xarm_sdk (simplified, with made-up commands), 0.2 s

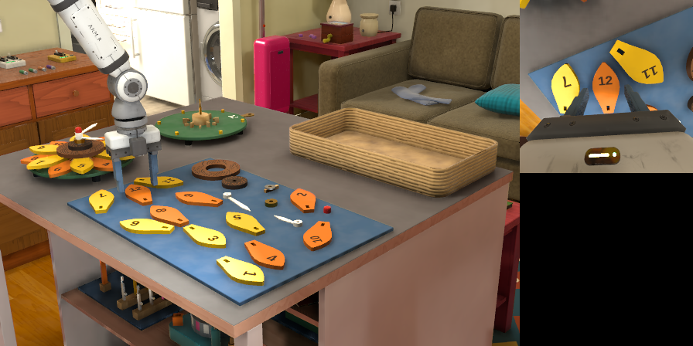R 490 -176 37, 0 -1 -100, 92 -38 1, 66. Base. Camera -452 -1345 625, 71 61 -36, 65 -76 -2
arm.set_servo_cartesian([490.1, -175.7, 37.5, 179.7, 0.3, 67.5])
arm.set_gripper_position(511)
base.move(0.0, 0.0, 0.0)

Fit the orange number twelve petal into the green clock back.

arm.set_servo_cartesian([489.4, -177.4, 25.3, 180.0, 0.0, 67.9])
